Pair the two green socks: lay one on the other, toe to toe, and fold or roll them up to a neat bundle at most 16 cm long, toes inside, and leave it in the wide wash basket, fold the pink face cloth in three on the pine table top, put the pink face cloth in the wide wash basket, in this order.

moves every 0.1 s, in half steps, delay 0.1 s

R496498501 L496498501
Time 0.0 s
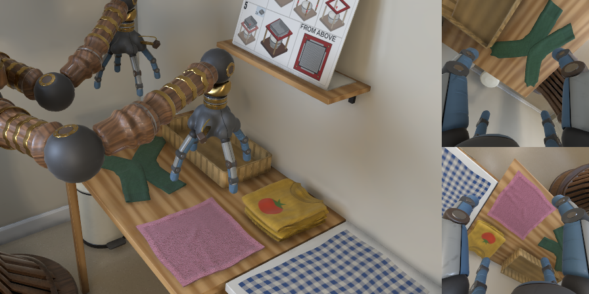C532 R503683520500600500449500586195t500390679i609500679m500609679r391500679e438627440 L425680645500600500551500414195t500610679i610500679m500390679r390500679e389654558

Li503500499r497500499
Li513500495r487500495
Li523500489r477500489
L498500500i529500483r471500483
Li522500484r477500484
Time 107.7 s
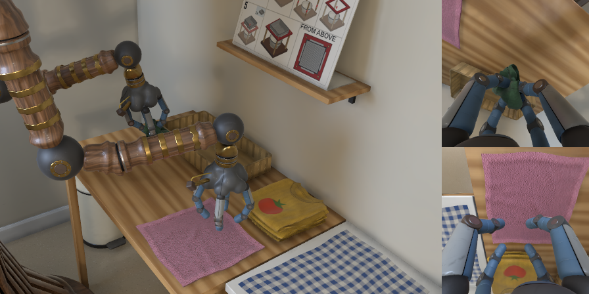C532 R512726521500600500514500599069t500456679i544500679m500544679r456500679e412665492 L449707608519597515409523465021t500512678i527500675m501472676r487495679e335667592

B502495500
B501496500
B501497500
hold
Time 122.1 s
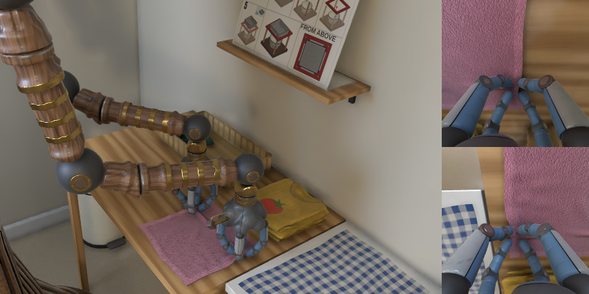C532 R526748510500600501516499599025t500481679i521500679m500526679r476500679e427665480 L491748559500600499401500516022t500522679i523500679m500480679r478500679e389658572

R493502505t500506500i495500500m501495500r506500500 L498504498t500495500i494500500m500506500r505500500
R493504505t500506499i495501500m501495500r506500499 L498504498t500495500i494500500m500506500r505500500
R493504505t500506499i494501500m501495500r507500499 L498504498t500495500i494500500m500506500r505500500
R493504505t500507499i499501499m501494500r507500499 L498504500t500495500i494499500m501506500r506499500
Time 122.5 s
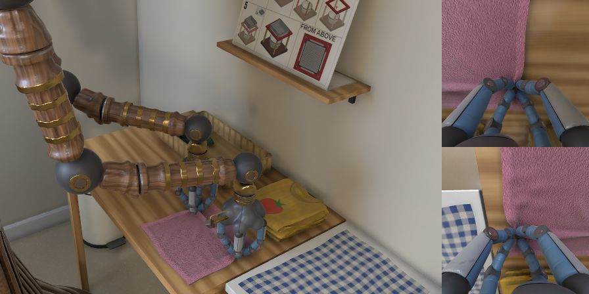C532 R526748511500600500516499599014t500487680i517499679m499521679r482500680e427666480 L492748558500600499401500516010t500516679i517501679m499486679r483501679e390658572

R493504505t500502499m501494500r507500499 L498504500t500494499i493499499m501502499r506499499
R493506505i500500499m501494499r503499498 L498506498t500493499i498499499r507499499
R491506504t500506497i495500498m501495497r508499496 L501506496t500497498r508499498
Rt500519489i478500487m501479486r525500484 Lt500498498r509500500
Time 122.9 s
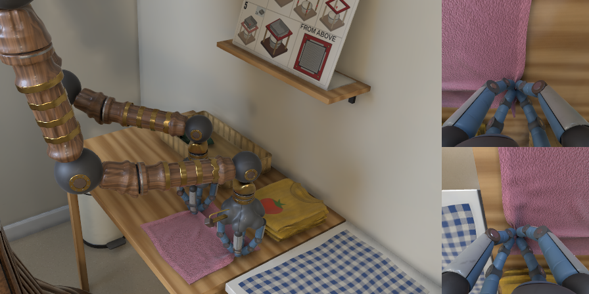C532 R525748512501600500516500599009t500488680i516500679m499516680r484500681e426666480 L492748557500600499401500516006t500513681i515501681m498487680r487500680e391657572

R494504501t500530481i464500474m501465474r540501471 Lt500497498i497500498r509500500
Rt500534475i458499465m501458465r546500462 Lt500486493i483499491m501516491r517500489
Lt500475485i466499477m501532478r531499473
Ri460499467 Lt500466475i454500462m500544462r543500456
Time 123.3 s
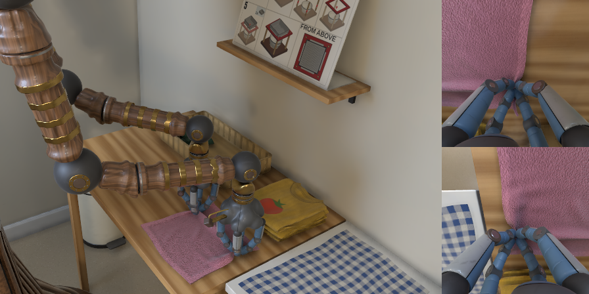C532 R525748512500600500516500599004t500491679i513501678m500515678r486500679e426666480 L493748557500600500401500516005t500512680i515500680m500488679r493500682e391657572

R492496499 L492498499t500467476r543500460
R485480493 L483482493m501543463r542500461
R475462483 L472462485
R461442472 L460442474502500498500
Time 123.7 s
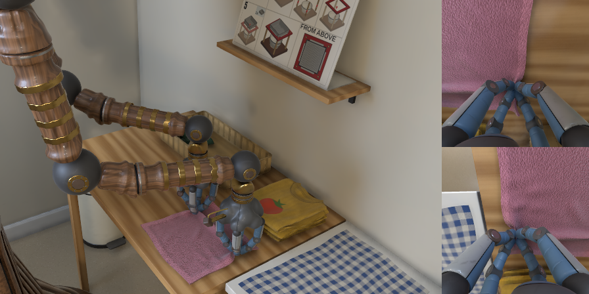C532 R524747511500600500516500599003t500492679i510501676m500515678r487500679e424666479 L492747556500600500401500516002t500510679i514500679m499488679r493500679e389658571

R446438463503502496500 L446440463505500497500
R436452453508502491500 L433452455508500491500
R429470446510500488500 L426470449510500488500
R425488443511500484500e386496456 L421490444513500484500
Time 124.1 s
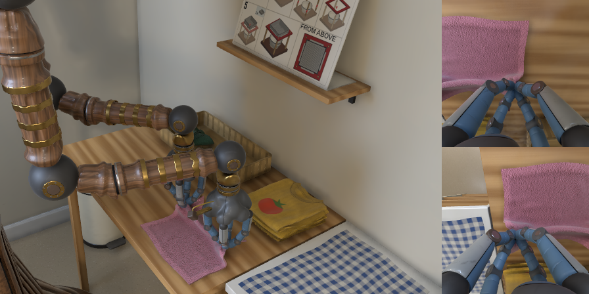C532 R514735504504600503517496599003t500492679i509501676m501515678r487500679e410668474 L481735549504600503401503516002t500510679i514500679m499488679r493500679e377663571

R425504443514500480500 L423504445514500480500
R427518445516500481500m499459466 L427518447514500480500
R434526451516500483500 L434526453514500482500
R450534462511500484500e419478468 L448534464511500486500
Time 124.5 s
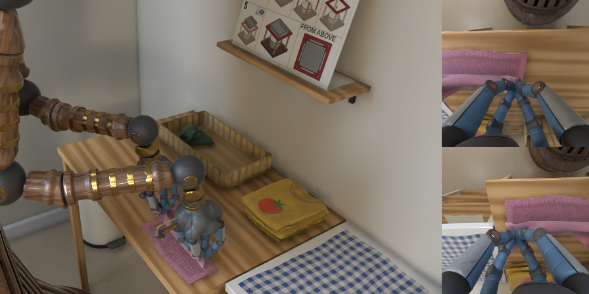C532 R499736492517598513515484598003t500492679i509501676m501514678r487500679e384665465 L466735537517598513403515517002t500510679i514500679m499488679r493499679e358667571

R462536473509500487500 L461536472508500489500
R471536480506500491500 L471536480506500491500
R480528486503500494500e475488479 L478528486503502493500
R489514492 L489514494
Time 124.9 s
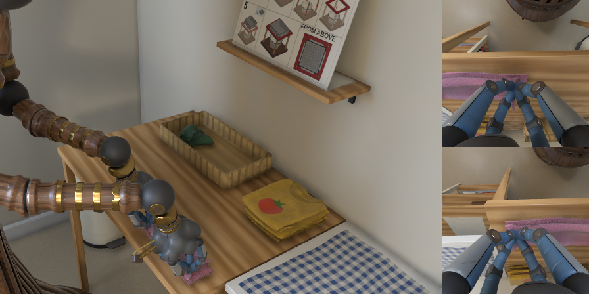C532 R490743485526594520513476596003t500492679i509501676m501514678r487500679e370661460 L457743531526594520404523518002t500510679i514499679m499488679r493499679e351668572

R494502499 L494504499500500500500
hold
hold
L498498502
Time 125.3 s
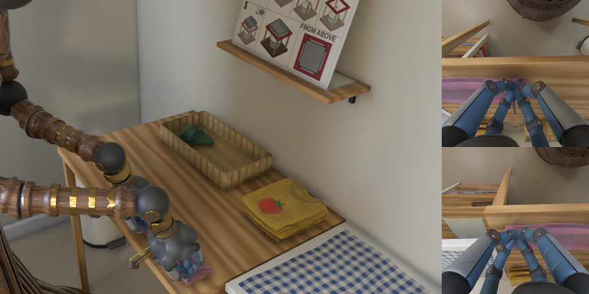C532 R489745484527594521513475596003t500492679i509501676m501514678r487500679e369660458 L456745530527594520405524519002t500510679i514499679m499488679r493499679e350667572

R498498500t500530477i466499471m499460468r542500465 L496498501t500470478i457501465m501542465r540501465
R497496493t500512489i482499484m499477481r525500480 L491496502t500487488i474501479m501524480r522501479
R496494487t500485498i514499499m499508497r491500496 L485494505t500514498i508501495m501489497r485501499
R497492485t500465502i530499503m499529501r470500500 L483494505t500532501i529500500m501472501r468500501
R497492485t500469502i537500505m499535504r467501501 L483494505i533500501m501465502r463500502
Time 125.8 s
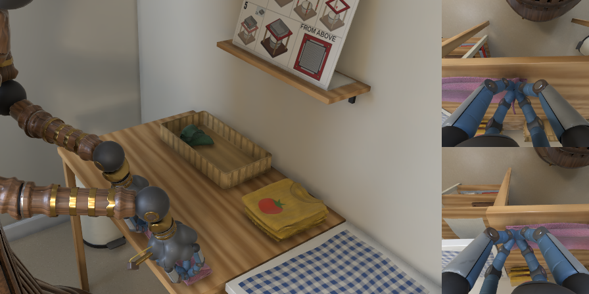C532 R489745483527594521513475596006t500488677i510500673m501514675r485499677e368660458 L455744530527594520405524519005t500513676i515500677m499487676r491500676e348668573

R499494485t500477501i526500505m500526504 L485494505t500522501i526500503
R498492487t500492499m500510501r490500501 L485492505i510500501m500488501r487500500
R498478489 L487478504t500503500
R499462494i501500500m500499500 L493464503
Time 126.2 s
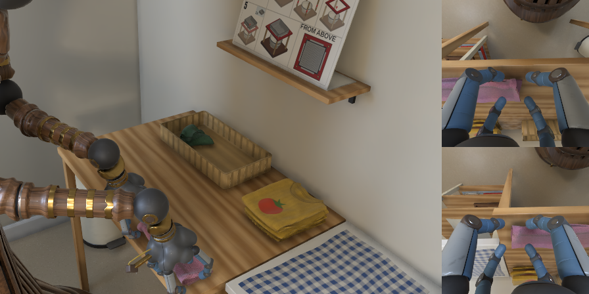C532 R489743480527594521513475596072t500455679i545500679m500546679r454500679e368660457 L451743531527594520405524519071t500545679i546500678m500455678r456500678e345668574

R504454503497500506500r501500500 L503454507497500506500m500501500
R510456512492500511500 L510456512492500511500
R519472520484500517500 L521472516486498518500
R523488527481498525500 L529488518483498525500
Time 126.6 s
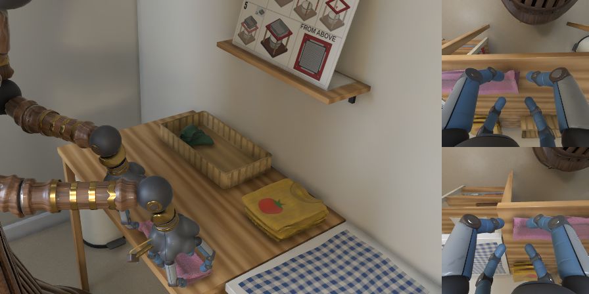C532 R490735479523595518514478597071t500454679i545500679m500545679r454500679e370661457 L452735532524596517404521518071t500545679i546500679m500454679r455500679e346668574

R525496529481498527500 L533498519481500527500
R523500527481500525500 L532500516481500525500
R516500521484500519500 L522500512486500518500
R509496516490500512500 L513496509492500511500
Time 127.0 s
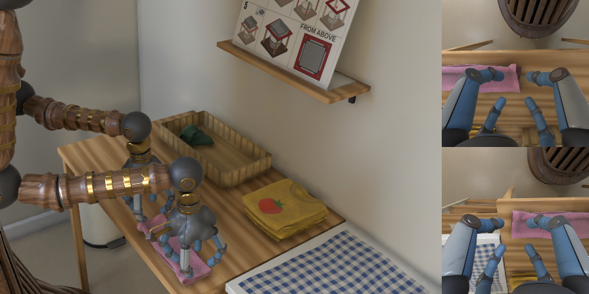C532 R495734484506600505516494599071t500454679i545500679m500545679r455500679e388666463 L458734536505600504401505516071t500545679i546500679m500455679r455500679e357667572

R503496507495500505500 L503498505495500505500
R498498502 L500498502
hold
hold
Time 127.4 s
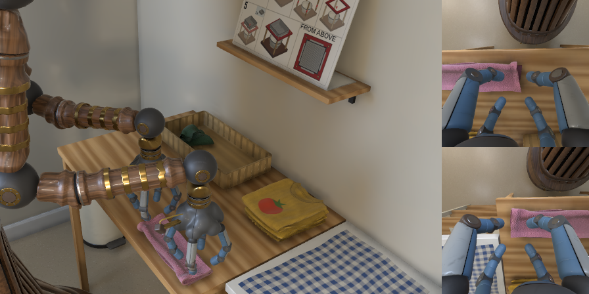C532 R496734486500600500516500599071t500454679i545500679m500545679r455500679e394667465 L460734537500600500401500516071t500545679i546500679m500455679r455500679e361666572

R498516502t500503500i496500500m500497500r503500500 L500518500t500496500i497500500m500504500r503500500
R497536504t500505500i494500500m500495500r505500500 L500536498t500494500i495500500m500505500r504500500
R495546503m500495500r505500500 L500546498m500505500r504500500
R495546503500502500500t500505500i494500500m500495500r505500500 L503548496500502500500t500494500i495500500m500505500r504500500
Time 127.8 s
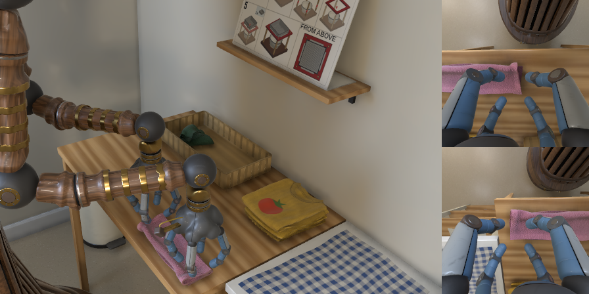C532 R496738486500600500516500599066t500457679i542500679m500543679r457500679e394667465 L460738536500600500401500516064t500542679i543500679m500457679r457500679e362666572

R495540503t500505500i494500500m500495500r505500500 L500542498t500495500i495500500m500505500r504500500
R495530503t500505500i494500500m500495500r505500500 L500530500t500495500i495500500m500505500r504500500
R496518501t500505500i494500500m500495500r505500500 L498518500t500494500i495500500m500506500r504500500
R496510501t500505500i494500500m500495500r505500500 L496510499t500495500i495500500m500506500r504500500
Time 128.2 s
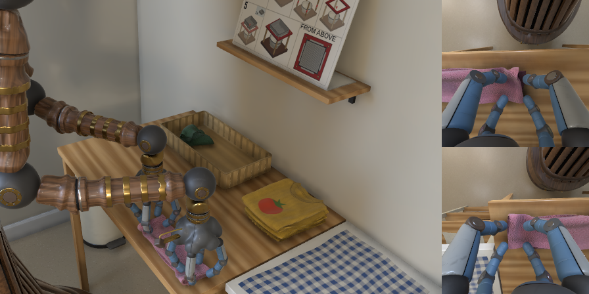C532 R496747487499600500517500599054t500463679i536500679m500537679r463500679e394667465 L461747536500600500401500517052t500535679i538500679m500463679r461500679e364666571

Rt500505500i494500500m500495500r505500500 L496508499t500494500i496500500m500505500r505500500
R496506501t500505500i494500500m500495500r505500500 L498508500t500494500i495500500m500506500r505500500
R495506503t500505500i494500500m500495500r505500500 L498506500t500495500m501506500r505500500
R495506503t500505500i499500499m500494500r505500500 L498506498t500494500i495499500m501506500r505500500
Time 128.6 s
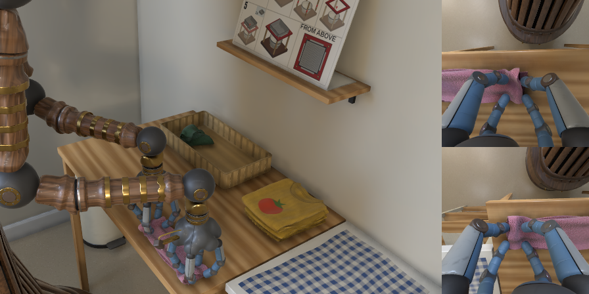C532 R495747488500600501517499599044t500470679i531500679m500533679r468500679e394667465 L462747535501600499401501517040t500527679i534501679m499468679r466500679e364666571

R495506503t500505500m501495500r506500500 Lt500494500i495499500m501506500r505500500
R493506503t500505500m501500500r506500500 L496506497t500494500i495499500m501506500r505500500
R493506503t500505500r506500500 L496506497t500494500i495499500m501501500r505500500
R491506502t500505500r506500499 L496508497t500494499i495499500r505500499
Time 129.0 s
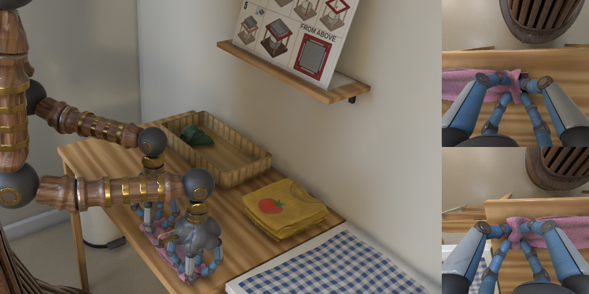C532 R495747489500600501517499599034t500476679i529499678m499529679r474500679e394667465 L463747534501600499401501517027t500520679i529501679m499473680r472500679e365666571

R491504504t500505500i502501501r507500499 L496508497t500494499i495498500r506500499
R491504504t500505499r507500499 L496506497t500494500i500498500m502499500r505500500
R493504505t500506500 L498506498t500495500r505500500
R493504507t500505500r506500500 L499506496t500494500r505500500
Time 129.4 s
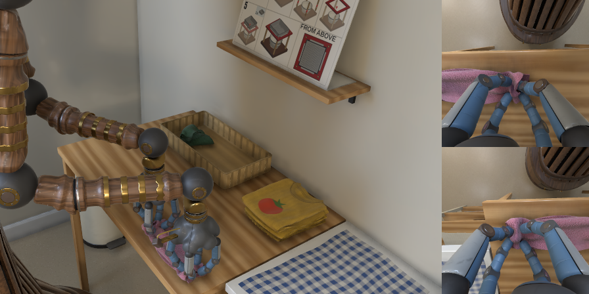C532 R494747489500600501517499599028t500481679i528499678m499529678r481500679e393667465 L463747533500600499401500517020t500514679i525502679m498474679r477500679e366666571

R493504507t500505500r506500500 L499506496t500493500r506500500
R493504505t500507499r507500499 L499506496t500493499r507500499
R493504503t500507499 L499504496t500493499r508500499
Rt500504498m501502501r505499498 Lt500498498r508500498
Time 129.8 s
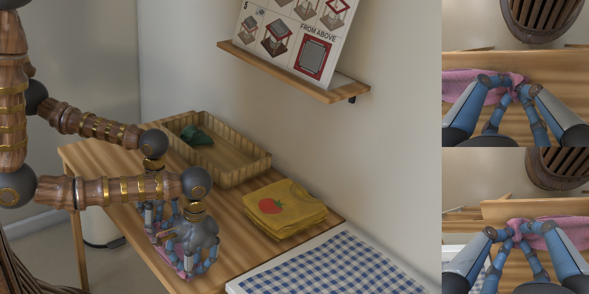C532 R494747490500600500517500599023t500486680i528499678m499528678r484501681e393667465 L463747533500600500401500517014t500509681i525501678m498475678r480500680e366665570

Rt500515491i485501493m501484493r522498487 Lt500484491i486499494m502515493r520500489
Rt500526482i469501482m501469482r538498473 Lt500473482i470499483m501531482r535501475
R496504501t500533475i460500473m501459472r547498461 Lt500465474i460500471m501541471r545501462
R496500501t500531477i465500476m501464475 L498502502i463501473r544501464
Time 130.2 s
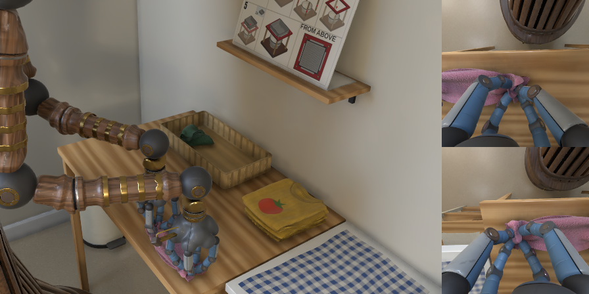C532 R494748490500600500517500599014t500489679i522500675m499523676r486503680e393667465 L463747532500600500401500517005t500504679i522499676m500479676r484499680e367665570

R496486499 L498488502r540499466
R498470500r545497464 L496470501m501536474r540499467
R498448502 L496448499
R498430502 L498432500
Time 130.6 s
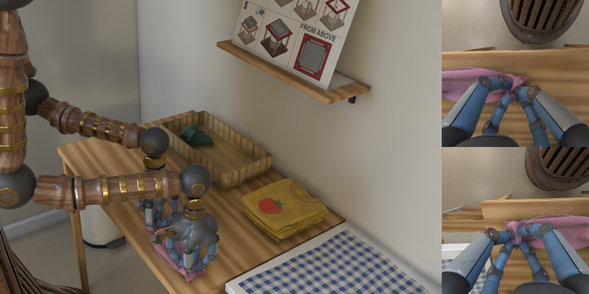C532 R493745490500600500517500599011t500491678i520501675m500521675r487503679e393667465 L463745533500600500401500517003t500503678i521497676m499480675r487501678e366665570

R496420501 L498422502
R498418500 L498418502
R500420500 L498420500
R500428500 L498428500
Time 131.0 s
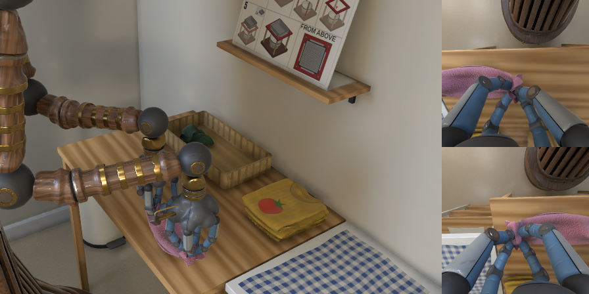C532 R493729490500600500517500599011t500491678i520501675m500521675r487503679e392667464 L463729533500600500401500517003t500503678i521497676m499480676r487501678e366665571

R498444502 L498444502
R498460502 L498462502
R498480502 L498480502
hold
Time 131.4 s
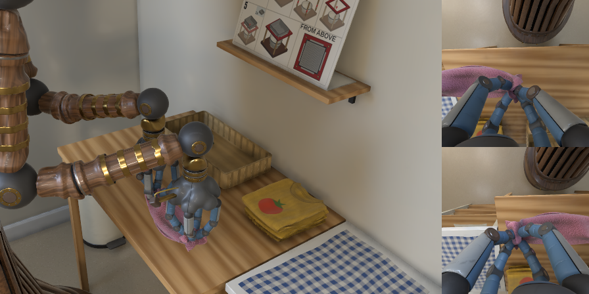C532 R493716490500600500517500599011t500491678i520501675m500521675r487503679e394667465 L463716533500600500401500517003t500503678i521497676m499480676r487501678e368665570

hold
R498498500
hold
R497498504 L497498504
R502498523500500498500 L503498519500500498500
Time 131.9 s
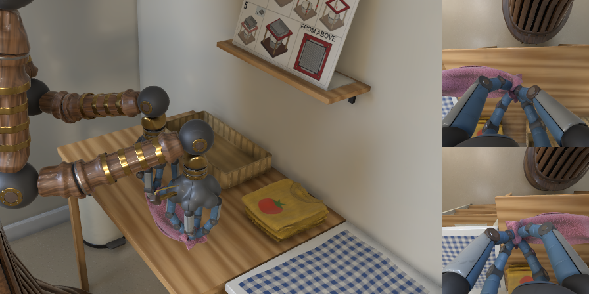C532 R493716490500600500517500599011t500491678i520501675m500521675r487503679e395667465 L463715533500600500401500517003t500503678i521497676m499480675r487501678e368665570

R508498544503500496500 L506500542503500496500
R513498570503500494500 L511500569505498495500
R519498591505498493500 L516498587505498493500
R521496602508498491500 L518498597506498491500
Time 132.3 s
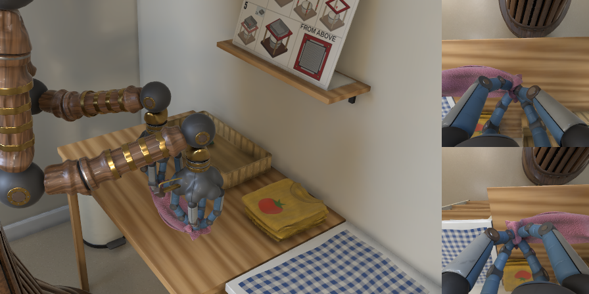C532 R496716502503600502516498599011t500491678i520501675m500521675r487503679e397667467 L466715544503600502401502516003t500503678i521497676m499480676r487501678e366665572

R523496606508498491500 L519498601506498491500
R521498606508498491500 L519498601508498491500
R521498606508498491500 L519498603508498491500
R523496606508498489500i468499476 L519498601508498491500
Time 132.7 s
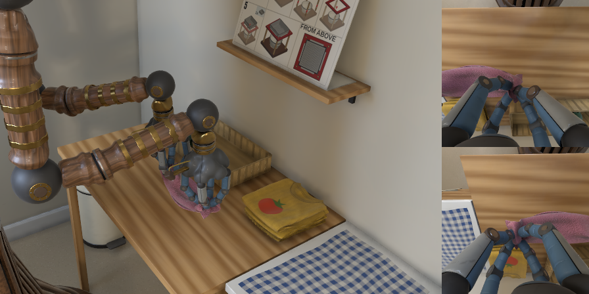C532 R502715525508599507515492599011t500491678i520501675m500521675r487503679e405668472 L471715566509599507401508515003t500502678i521497676m499480676r487501678e363666575

R523496604508498489500 L519498601508498491500
R521498604508498491500 L519498601508498491500i464503474
R523498604508498491500 L519498603508498489500
R523496606508498489500 L519498601508498489500
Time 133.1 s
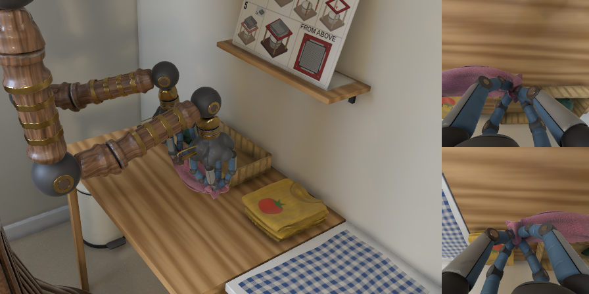C532 R507715548515598511513487598011t500491678i520501675m500521675r487503679e413667479 L476715589514598512402513514003t500502678i521497676m499480676r487501678e363666577

R521496604508498489500 L519498601508498491500
R521498604508498491500 L519496601506498491500
R523498604508498491500 L519498601506498491500
R523496604508498491500 L520498599508498491500
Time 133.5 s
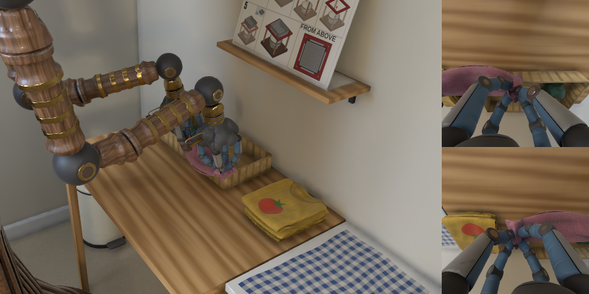C532 R513715572521597516511482598011t500491678i520501674m500521675r487503679e423666488 L481715611520597516403518514003t500502678i520497676m500480676r487501678e365666580

R523496604510498490500 L519498601508498491500
R523498604510498490500 L520496599508498489500
R523498604508498491500 L518498599508498489500e526492511
R523496604508498491500 L520496599508498489500
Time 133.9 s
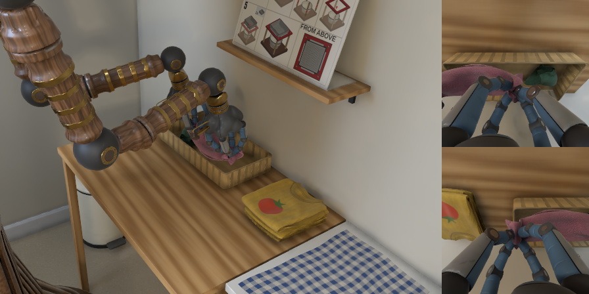C532 R519715595526594521508476597010t500491678i520501674m500521675r487503679e432662499 L486715634526594521404524514003t500502678i520497676m500480676r487501678e369665584

R523498602508498489500 L522498598508498491500
R524506598508498489500 L520502599508498491500
R525518592510498492500i468499477 L521510594508498491500
R524542568507498493500 L522532575505498493500
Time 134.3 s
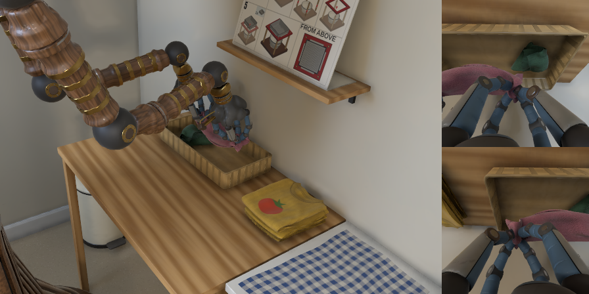C532 R524716618532591526505471596010t500491678i520501674m500521675r487503679e441655512 L491716657531591526405529514003t500502678i520497675m500480676r487501678e376662588

R520564543 L523556551
R518576522 L519568528503500496500
R516576511 L516568513502500498500
R509568504500500502500 L511562504497500506500
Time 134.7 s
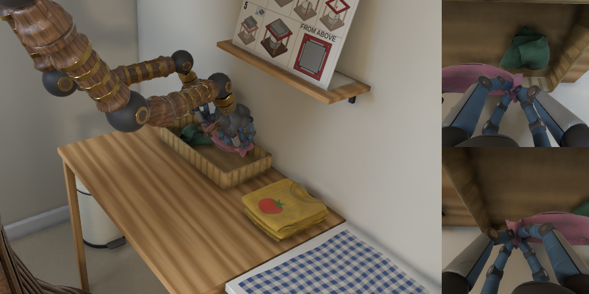C532 R529731628534590527504470595010t500491678i519501674m500521675r487503679e447648522 L495728668533590527406530514003t500502678i520497675m500480676r487501678e383660592

R506556501497500504500 L510552500490500512500
R504548499497500506500 L506544499487500516500
R503540496497500506500 L504536501489500514500
R501520496 L502518498495500507500
